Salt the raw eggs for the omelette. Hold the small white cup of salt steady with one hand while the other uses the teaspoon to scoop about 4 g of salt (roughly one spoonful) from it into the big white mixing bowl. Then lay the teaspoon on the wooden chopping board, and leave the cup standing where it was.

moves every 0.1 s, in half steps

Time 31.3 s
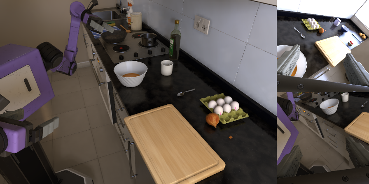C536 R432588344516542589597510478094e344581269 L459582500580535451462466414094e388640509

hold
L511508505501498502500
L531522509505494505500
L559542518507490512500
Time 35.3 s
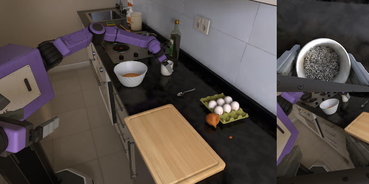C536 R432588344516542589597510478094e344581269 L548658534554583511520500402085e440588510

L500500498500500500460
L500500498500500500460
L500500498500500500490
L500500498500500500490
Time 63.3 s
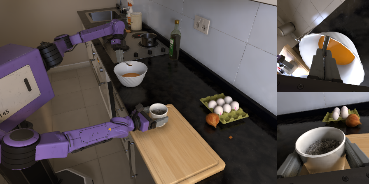C536 R523650413582517555556500417081e415610336 L469637517505581441546551573007e387607525

L493498494472480531500
L493496494474480531500
L493496494472480531500
L494496492472480531500
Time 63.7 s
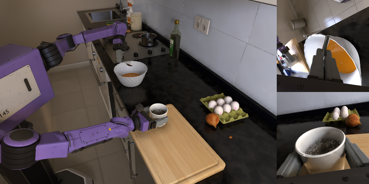C536 R523650413582517555556500417081e415610336 L468636516499571430529567568007e390606525

L496494491472480531500
L498492491474482531500
L498492491472482531500
L498492491472480531500
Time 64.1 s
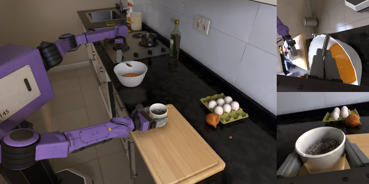C536 R523650413582517555556500417081e415610336 L467635514496558419507581558007e393606525

L498492491472480531500
L500490492472480531500
L502490492474480531500
L504488493472480531500
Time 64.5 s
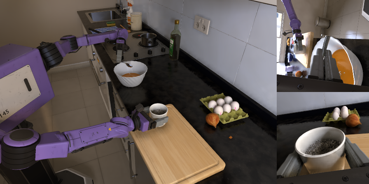C536 R523650413582517555556500417081e415610336 L468633513497543410485589543007e394608525

L503490495472480531500
L501490494473480529500
L501492496478482526500
L501492496483486521500
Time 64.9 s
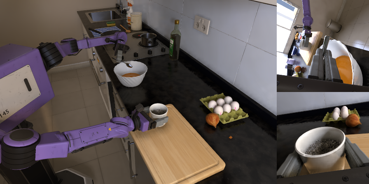C536 R523650413582517555556500417081e415610336 L468632512502527404464590525007e394613524

L500496498489492512500
hold
hold
hold
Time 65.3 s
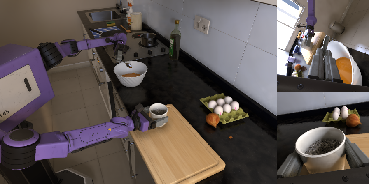C536 R523650413582517555556500417081e415610336 L468631512503525403461590522007e394614523

hold
hold
hold
R500500500500500500513 L504490491503506495500
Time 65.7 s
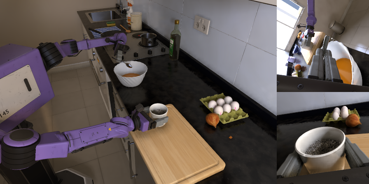C536 R523650413582517555556500417081e415610336 L468631512503525403462590522007e394614523

L506482481507514489500
L512476464512524482500
R499500498 L518478451516528477500
R488498491 L527486436517532473500
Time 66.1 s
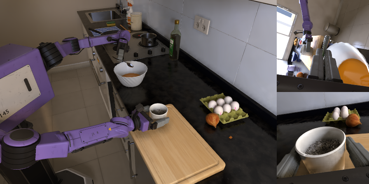C536 R522650413582517555556500417094e415610335 L471628504491534406478591535007e398610524

R473498482 L533494428517532471500
R456496469 L537502422517534471500e545482500
R440494459 L539504419517532473500
R424488447 L540506417517532473500
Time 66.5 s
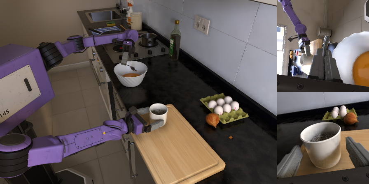C536 R515649408582517555556500417094e415605327 L477628492480544412499589545007e404608524

R411482440 L542506417515532471500
R406480437500500500500 L541506419515532471500
R404480437 L541506419517532471500
R404482437e455472410 L544506416517530471500
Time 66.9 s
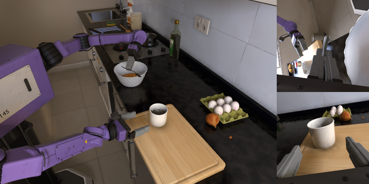C536 R498646397582518554555500417094e410597310 L485629478472556422524582551007e415604523

R404484437e447478410 L545508412519530470500
R402486436 L549508405519528470500
R405484439 L550506399520528468500
R418486448 L552506391520524468500
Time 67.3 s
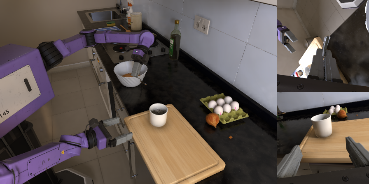C536 R481644385582518554555500417094e400592294 L493631461470570435548570554007e427597519

R436488458 L553508387520520468500
R463492475 L553508385519514470500
L554508383517510469500
L552506383517506471500
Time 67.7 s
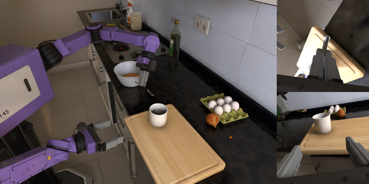C536 R475642381582518555556500417094e394590288 L502632441478582447564553555007e439588511

R500500502 L550504380515502471500
L546504379515498471500
L545502377515494471500
L545502377515492473500
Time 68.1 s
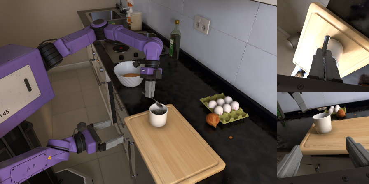C536 R475642381582517555556500417094e394590288 L511633420493589456572535560007e449580500

L547502377515492473500
L549502378513492472500
L547502377513492472500
L547502377513492472500
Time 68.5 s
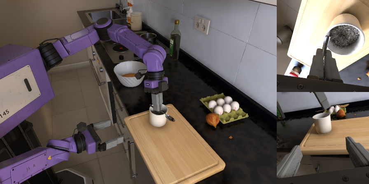C536 R475642381582518555556500417094e394590288 L519634398509593464573519565007e458575483

L544502381512494474500
L539510396511496478500e523480392
L532516417508496483500e503450390
L529520437505496487500e488438391
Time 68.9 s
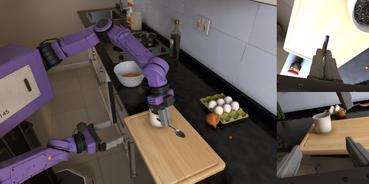C536 R475642381582517555556500417094e394590288 L525637380520594471574506567007e463570464

L531526446505494487500e487454396
L533548448e499502407
L532574450502496492500e510536422
L530584460
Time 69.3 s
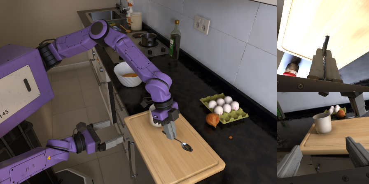C536 R475642381582517555556500417094e394590288 L530646371525593473572500569007e462567446

L525578473
R500500500 L513564487
L505552495
L502538500
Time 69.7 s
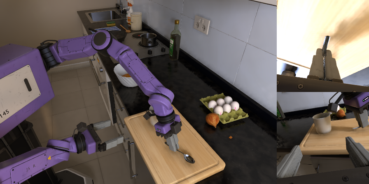C536 R475642381582517555556500417094e394590288 L532657368526593473572500569007e464575440

L502528500500500500500
hold
hold
hold
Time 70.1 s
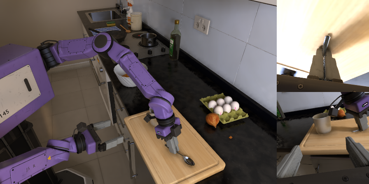C536 R475642381582517555556500417094e394590288 L533660368526593473572500569007e464578440

hold
hold
L500500500500500500521
hold
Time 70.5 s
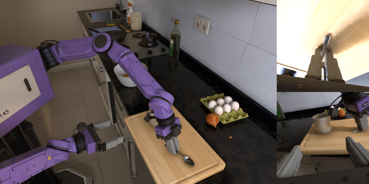C536 R475642381582517555556500417094e394590288 L533660368526593473572500569028e464578440

hold
hold
L500494502
L500478502502504500500
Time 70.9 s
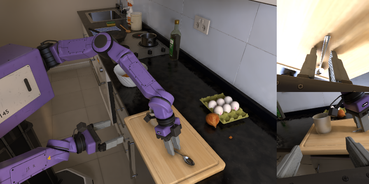C536 R475642381582517555556500417094e394590288 L533659369526593473573500569028e464577440

L497460505506510499540
L493440513513520497540
L487434522519530496540
L484436533526538496528
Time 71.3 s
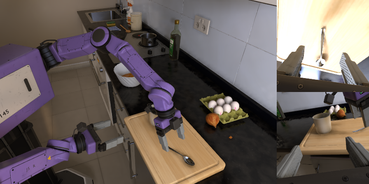C536 R475642381582517555556500417094e394590288 L531649371524594477581493559090e463572441

L483448539530544497500
L482456543532548495500
L482462543532548495500
L482464543532548495500e483460502
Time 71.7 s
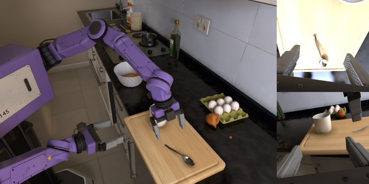C536 R475642381582517555556500417094e394590288 L528642378523597489593482532094e461566443

L482468543534548496500
L482470541534548496500
L482474541534548496500
L484476542532548495500
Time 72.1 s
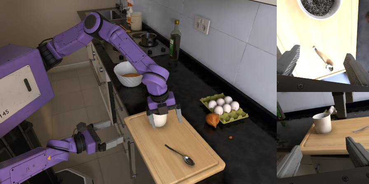C536 R475642381582517555556500417094e394590288 L525636385524597501597476499094e458559444

L484478543532548495500
L484480543532548495500
L484482543532548495500
L484484542532548495500
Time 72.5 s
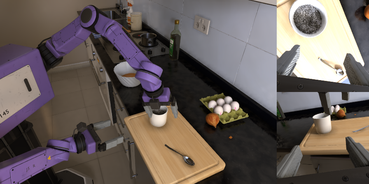C536 R475642381582517555556500417094e394590288 L522633393529595511591476466094e455554446

L485486540532546495500
L485490540532546495500
L487492540532546495500
L487496540532548495500
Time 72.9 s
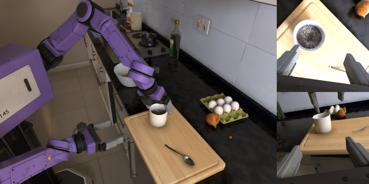C536 R475642381582517555556500417094e394590288 L520631400537591520576483438094e451548449

L487500540532548495500
L485502540532548495500
L486504536530544497500
L489502530526536496500
